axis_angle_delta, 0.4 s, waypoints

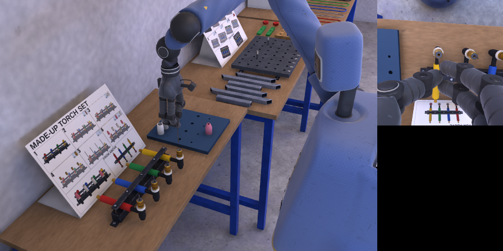R 584 32 210, -4 5 -100, -8 100 6, 0, tips 0 -8 176, 15 9 178, -15 8 177. Base. Camera -80 963 998, 45 -68 -58, -86 -52 -5

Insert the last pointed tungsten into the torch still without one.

position: -0.1 0.2 -2.5; rotation: 0.80 0.52 -0.29 0.4; thumb: 0.0 0.1 -0.1; index: 0.0 -0.2 -0.1; middle: 0.0 0.0 0.0
base: 0.0 0.0 0.0
